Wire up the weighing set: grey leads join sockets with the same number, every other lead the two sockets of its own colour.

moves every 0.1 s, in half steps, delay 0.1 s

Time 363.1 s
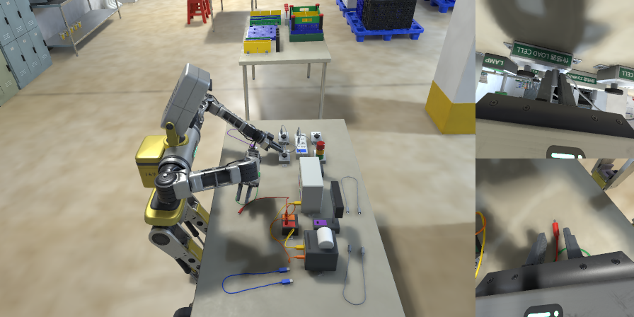C537 R485791546473579444410500544032e494717511 L542793646580559494508499600013e440729678

R493540483
R495532490501502498500
R497520495
R500510500
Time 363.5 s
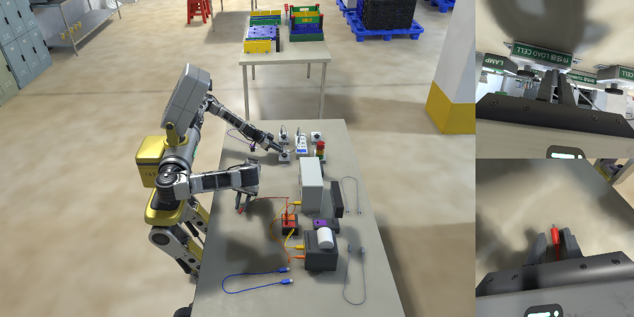C537 R483801541471579446412500547032e494721508 L542793646580559494508499600013e440729678

hold
hold
R502502501502500501468
hold
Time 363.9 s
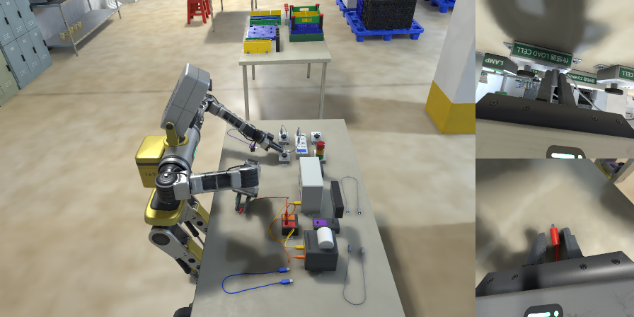C537 R483802541471579446412501547032e494722508 L542793646580559494508499600013e440729678

hold
hold
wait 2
R503482503
R508462507503496499500
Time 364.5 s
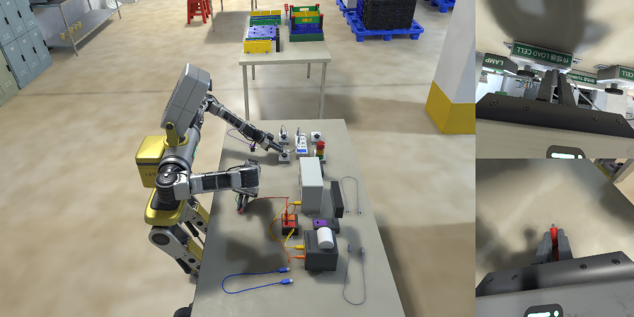C537 R483802541471579446412500548012e494722508 L542793646580559494508499600013e440729678

R521444513508482501500
R535440520516466501500
R552454528521454501500e499460504
R563474532521448501500e497468509
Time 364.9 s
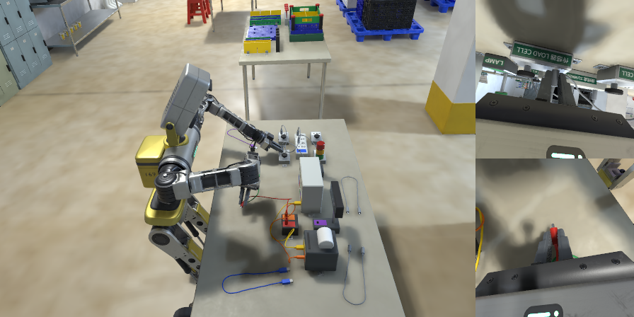C537 R487791544478583448407497536012e495715507 L542793646580559494508499600013e440729678

R567488533519446500500
R566494530517444499500
R564496530514442496500
R562496529512442496500
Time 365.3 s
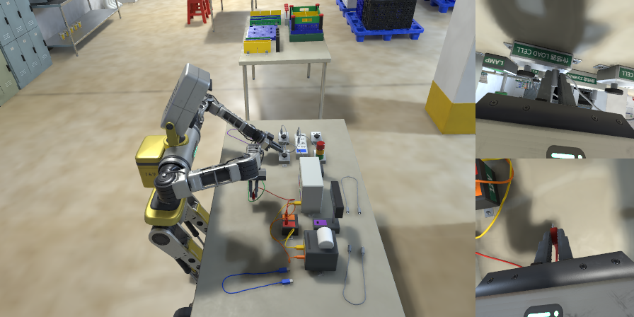C537 R499788549494589454400494501012e494711508 L542793646580559494508499600013e440729678

R560496528510440495500
R558496528507440492500e497484501
R558494528505440491500e497482501
R558494530501440490500
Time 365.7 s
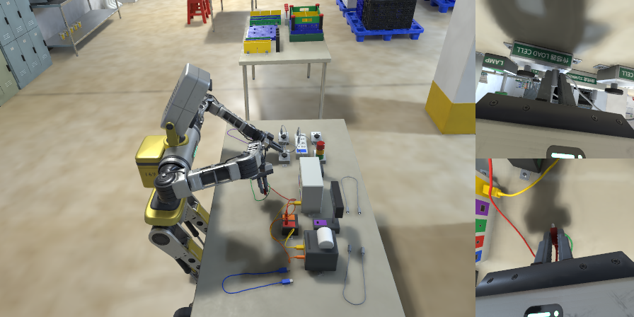C537 R514787556518592465411500453012e494709509 L542793646580559494508499600013e440729678

R559494530499442489500
R559494530497442489500
R562494529494442485500
R563494532492444485500
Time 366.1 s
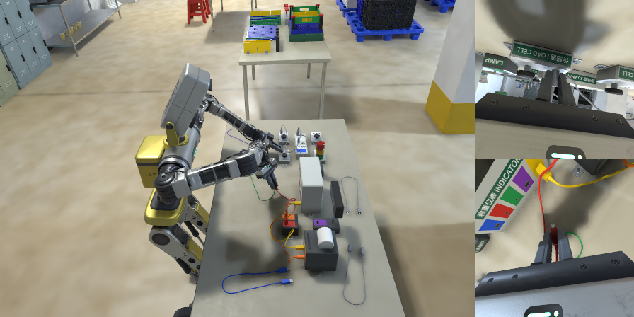C537 R527785563538590477440505420012e493708510 L542793646580559494508499600013e440729678

R565502532491446484500
R564512530489450482500e501526503
R552526521489458484500e504544501
R537536515492468487500e504548495
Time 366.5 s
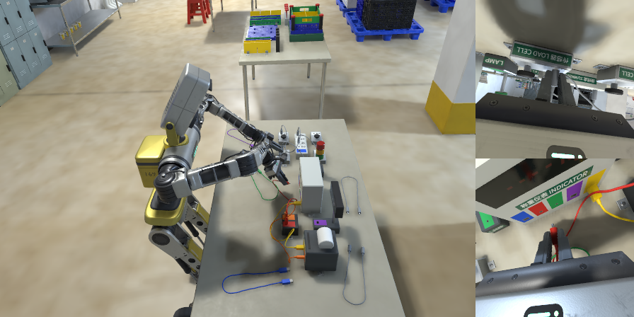C537 R541786569555583490477504403012e493710511 L542793646580559494508499600013e440729678

R521536507494480492500e502542494
R510530501e499532496
R506516500501498498500e501520498
R503504499
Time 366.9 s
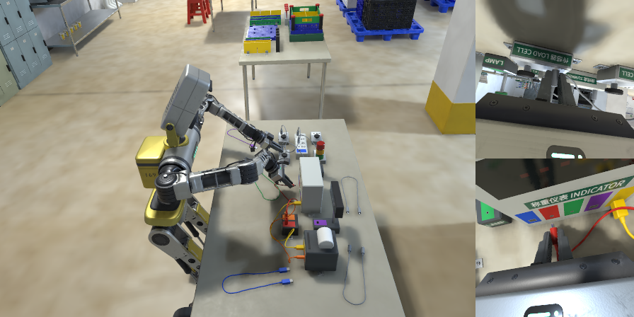C537 R546793571561579496493500400012e494719511 L542793646580559494508499600013e440729678

R498502499500500500500
R500500500
hold
hold
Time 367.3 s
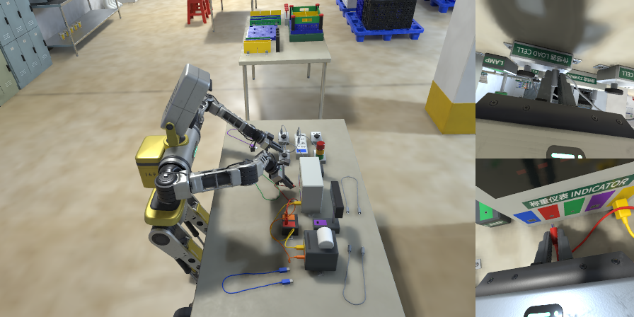C537 R546793571562579496493500400012e494720511 L542793646580559494508499600013e440729678

R504500499
R509500499
R511500499
R511500499
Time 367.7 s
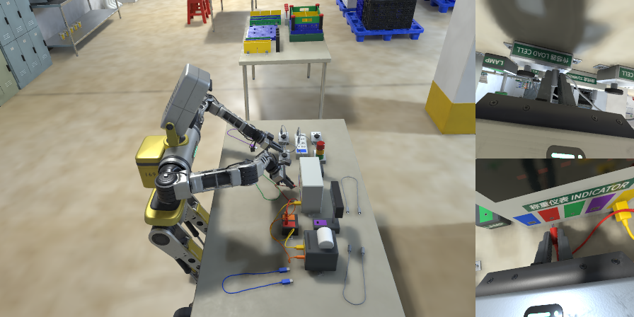C537 R547793571562579496493500400012e494720511 L542793646580559494508499600013e440729678

R511502499
R509502499
R511500499
R511500499
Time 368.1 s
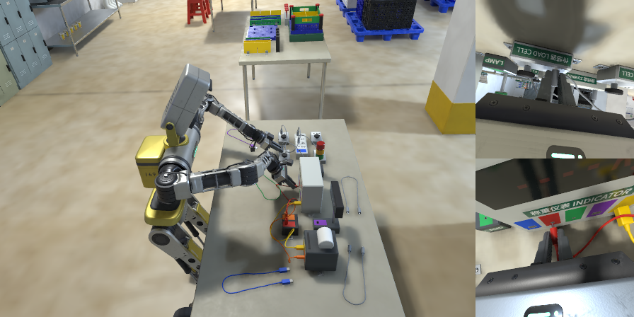C537 R550794571562579496493500400012e494721511 L542793646580559494508499600013e440729678

R511500499
R511500497
R516498497
R517500499
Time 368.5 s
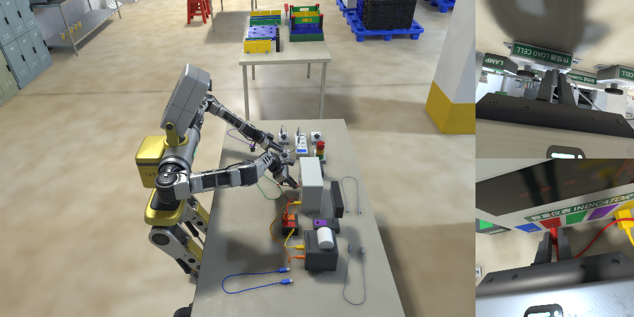C537 R551793571561579496493500400012e494721511 L542793646580559494508499600013e440729678

R520500498
R520498498
R520498498
R524498497
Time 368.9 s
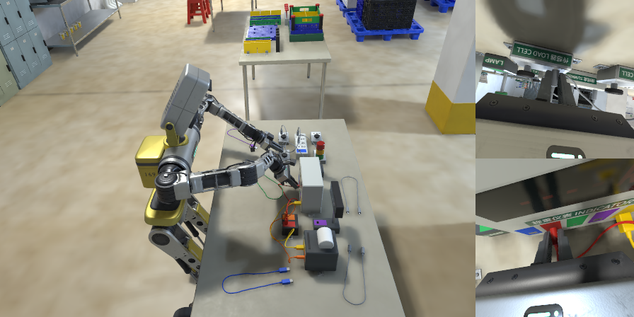C537 R552793571560580496493500400012e493722512 L542793646580559494508499600013e440729678

R528496497
R531496496
R533496496
hold
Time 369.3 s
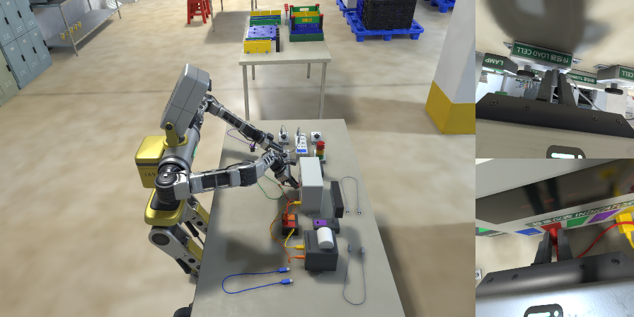C537 R553793571559581495493499400012e493722512 L542793646580559494508499600013e440729678

hold
R528496497
R527496496
R515498499
R504500499
R501500498
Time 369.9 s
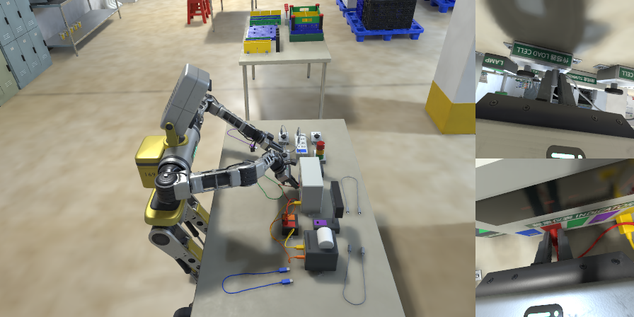C537 R553793571559580495493500400012e493722512 L542793646580559494508499600013e440729678

R500500500501498496511
hold
hold
hold
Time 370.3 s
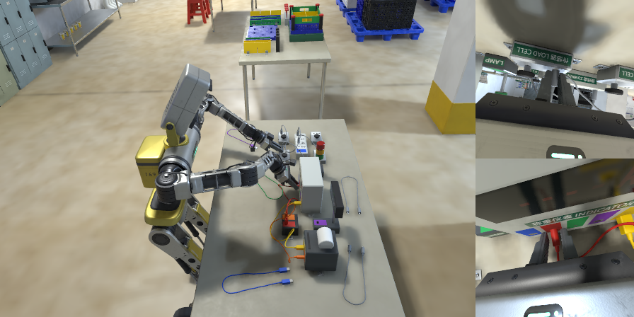C537 R553793571562579497494500400023e494722511 L542793646580560494508499600013e440729678

R498498499
R491486501498502506500
R480472504499502510500
R460454512505504510500
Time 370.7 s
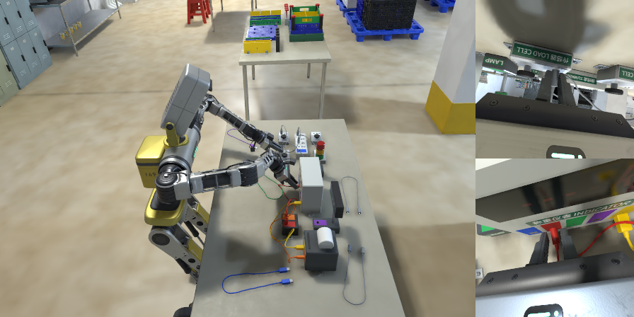C537 R551791571560580495493500400023e494721511 L542793646580559494508499600013e440729678

R443442519514506509509e504454480
R437454532526512517500
R436474542538518525500
R439490545544520532500
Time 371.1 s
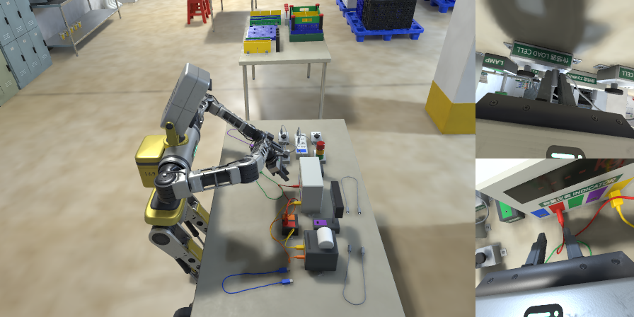C537 R539781576551586504486513402032e494714508 L542793646580559494508499600013e440729678

R442496546544522533500
R447498546541524537500
R449498544538524538500
R450498542537522542500
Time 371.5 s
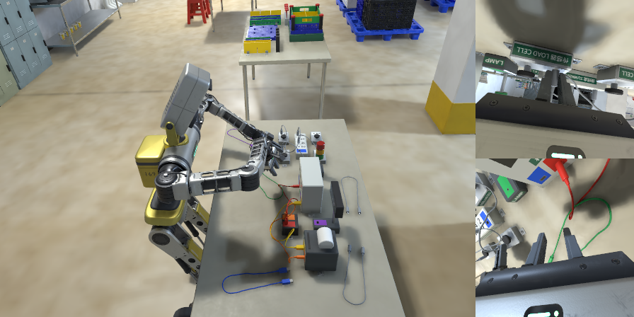C537 R529780585533592523466534412032e495719503 L542793646580559494508499600013e440729678

R448498542534522543500e499534491
R449498540532524544500e497536495
R448496542529522546500e495540496
R450494542526522549500e493540502
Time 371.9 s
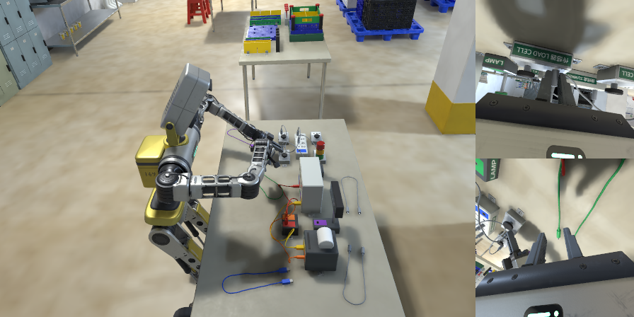C537 R516780595507589545437539432032e495726501 L542793646580559494508499600013e440729678

R448494542523520550500
R443494544521518551500
R443498544518518552500
R451512541515516549500
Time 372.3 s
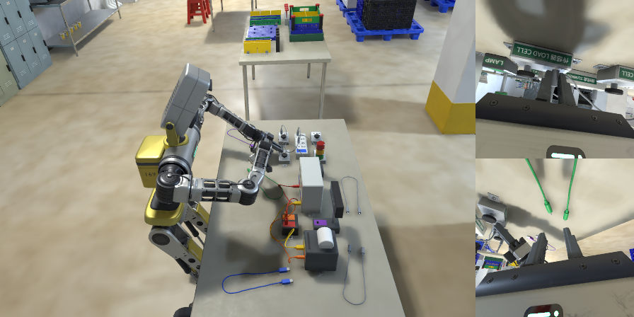C537 R504778604483579560417521449032e493735502 L542793646580559494508499600013e440729678

R460524533512512540500
R473530523508506528500
R487528513503502516500
R496516507
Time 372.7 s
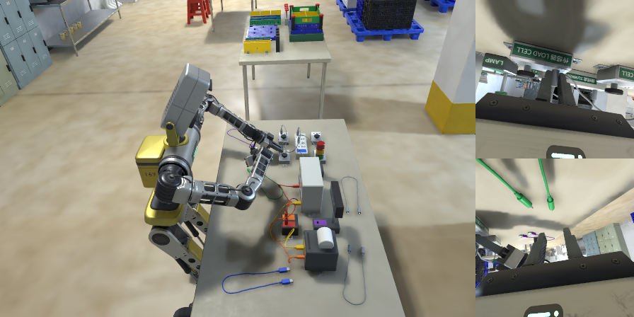C537 R497783611468567567410501456032e489746506 L542793646580559494508499600013e440729678

R499506502
hold
hold
R497520508500504500500
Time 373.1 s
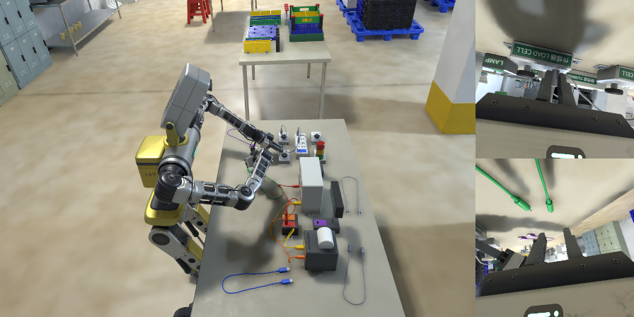C537 R497785611467567567410500456032e488747507 L542793646580559494508499600013e440729678

R495540515500506500500
R492550516500508500500e490516511
R492550516500508500500
R496546513500508500500
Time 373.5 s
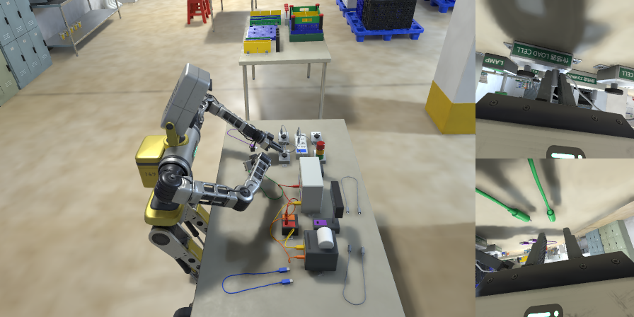C537 R495793614470567568408500460032e486750509 L542793646580559494508499600013e440729678

R497542508
R499532504
R497520501
R500510500
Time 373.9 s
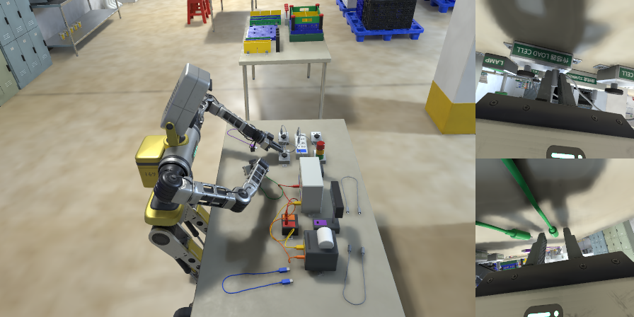C537 R495801616472567569407500463032e484754511 L542793646580559494508499600013e440729678

hold
hold
R502502501498500499468
hold
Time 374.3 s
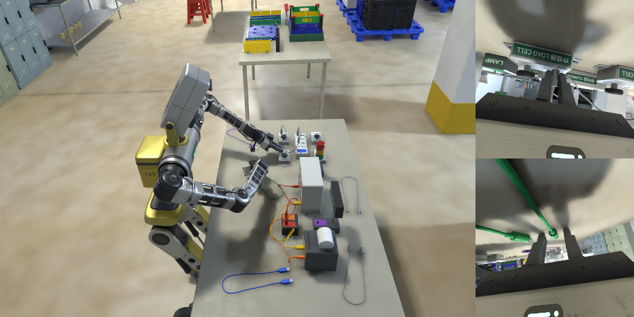C537 R495801616472567569407500463030e483755511 L542793646580559494508499600013e440729678

R500502500500500500500
hold
hold
hold
R501482496
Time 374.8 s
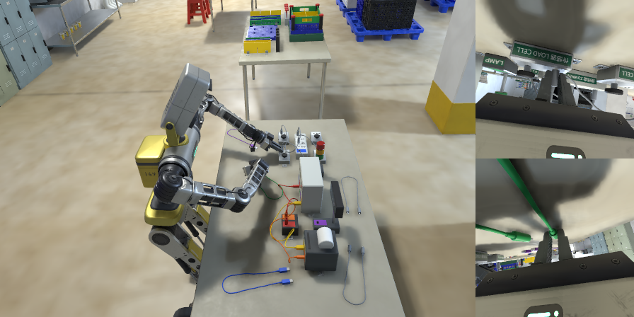C537 R495801616472567569407500463012e483754511 L542793646580559494508499600013e440729678

R505458491497504501500
R513438485493516502500
R520432477488530504500e534446461
R529436470485542508500
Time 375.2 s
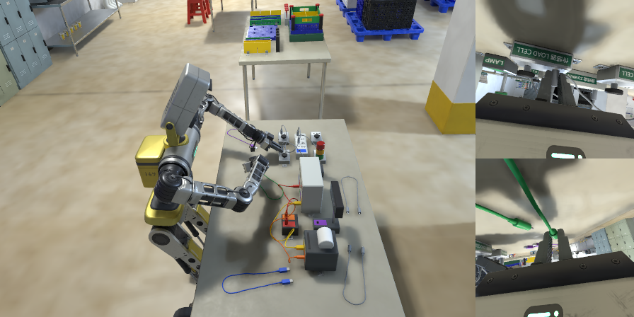C537 R496794614475568569405499468012e486750508 L542793646580559494508499600013e440729678

R535444463482548509500
R542456457484554509500
R548464451485558508500
R549474447487560506500
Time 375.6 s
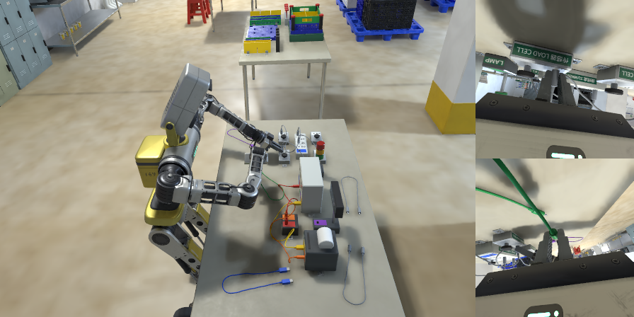C537 R503781606495575565400492502012e493738499 L542793646580559494508499600013e440729678

R550482445492562506500
R552488446496564505500
R552492446499566504500
R552496446501566503500e501492479
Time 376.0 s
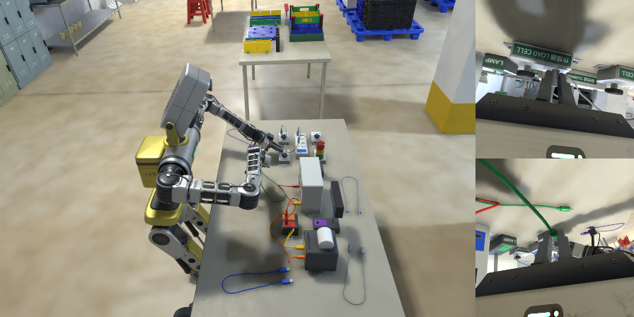C537 R514777594520580557412489546012e494731492 L542793646580559494508499600013e440729678

R551500443504564501500
R551504443507564498500
R551508443509564497500
R551514443513562494500
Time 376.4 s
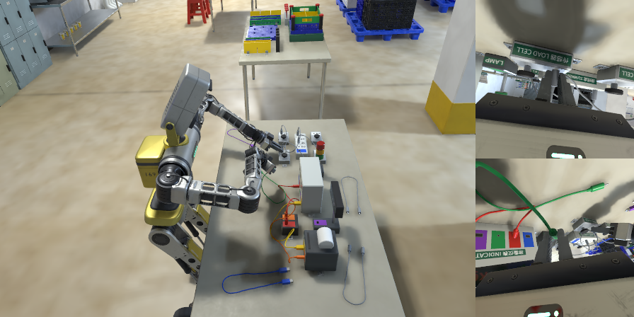C537 R525777582545578543443487581012e494732487 L542793646580559494508499600013e440729678

R551520441515560492500
R551534443518558489500e487540489
R546544450518554489500e485544495
R537552464516544489500e484546505
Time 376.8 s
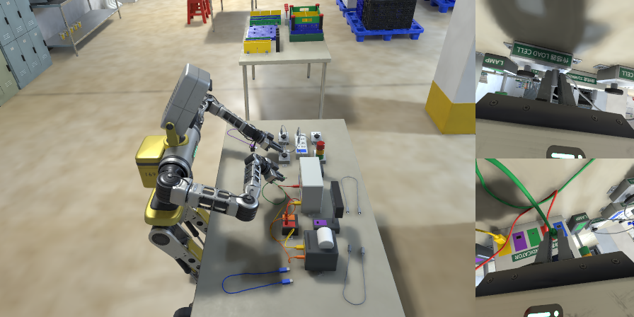C537 R536781570565571527483479596011e492739484 L542793646580559494508499600013e440729678

R528552478514534490500
R518542489509520492500
R510532495505510497500
hold
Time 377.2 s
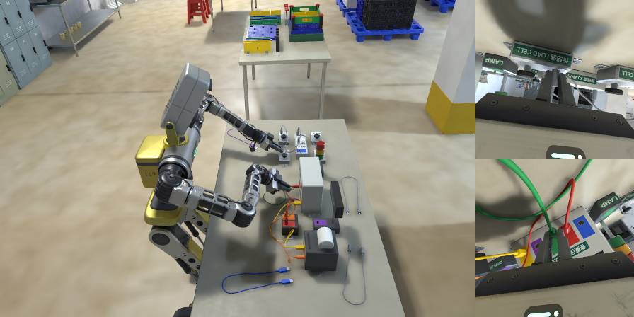C537 R543792564575564516506470595012e488748485 L542793646580559494508499600013e440729678

R500506500
hold
hold
hold
R505498497
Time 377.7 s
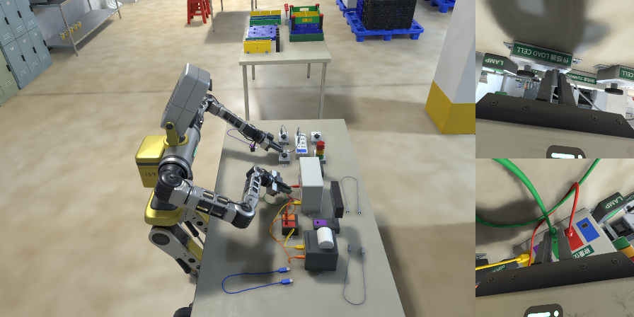C537 R543794564575564515508469595012e488750486 L542793646580559494508499600013e440729678

R508498494
R509498492
R508498494
R508498494
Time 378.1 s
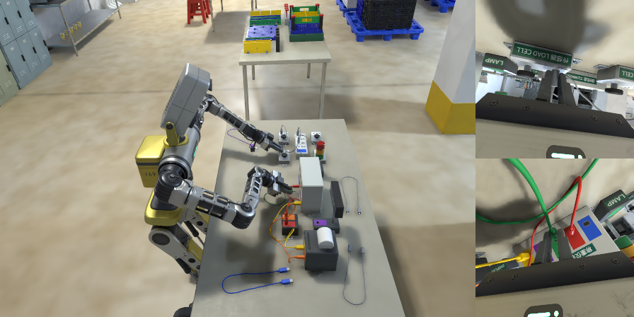C537 R545794563575564515508469595012e488749485 L542793646580559494508499600013e440729678

R508498494499498502500
R508498494
R508498494
R510498495
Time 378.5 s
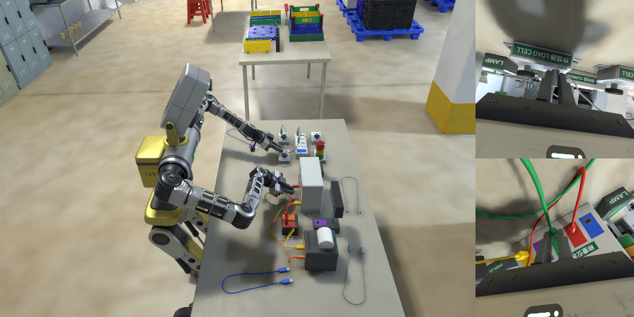C537 R546793562574565516507469595012e488748484 L542793646580559494508499600013e440729678

R511500497
R511500497
R509500499
R509500499
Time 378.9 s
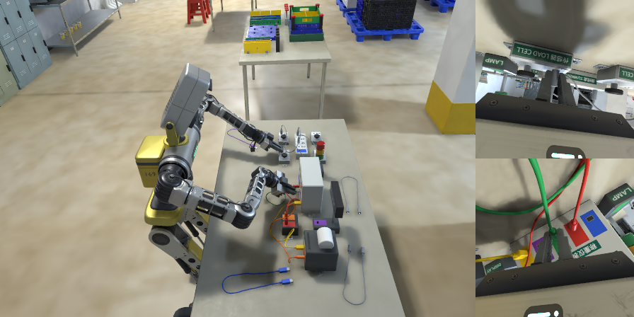C537 R549793561574565515507469595012e488748484 L542793646580559494508499600013e440729678

R511500499
R513500498e505492504
R513500498
R514500496
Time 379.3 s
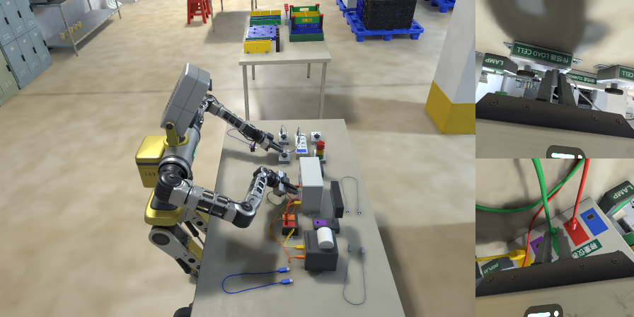C537 R551793561574565516507469595012e488747484 L542793646580559494508499600013e440729678

R514500496
R516500497
R518500496
R520498496
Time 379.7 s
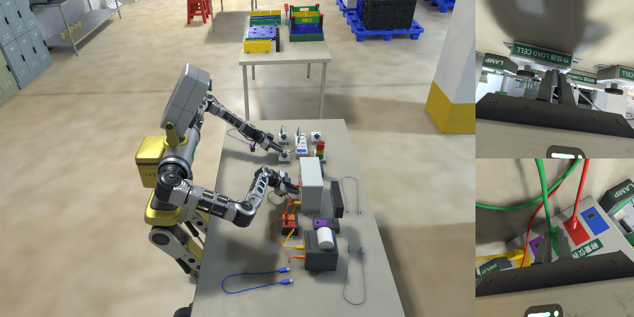C537 R552793561574566516507469595012e489747484 L542793646580559494508499600013e440729678

R522498497
R523498495501502498500
R527498496
R527496494
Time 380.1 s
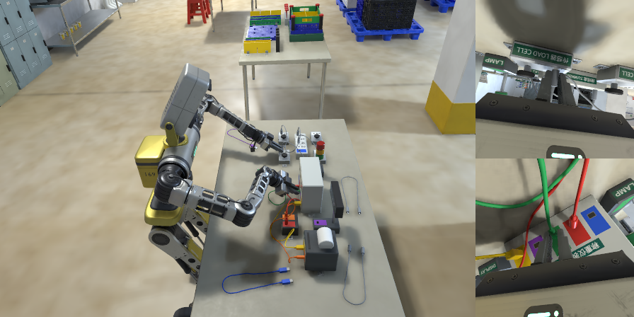C537 R552793561573567516507469595012e489747485 L542793646580559494508499600013e440729678

hold
hold
R514498496 L504486499
R503500499 L507476498
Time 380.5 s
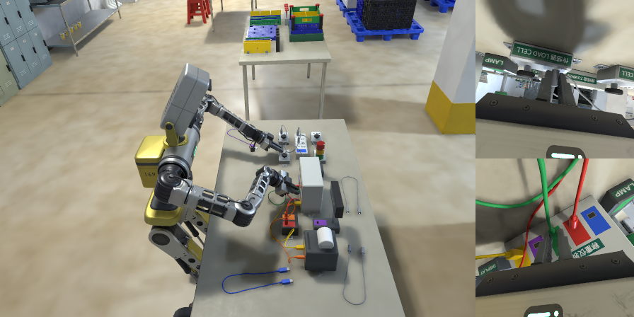C537 R552793561573567516507469595012e489746485 L542793646580559494508499600013e440729678

R501500498 L509472499
R501500498501500498511 L509474499500500494510
hold
hold
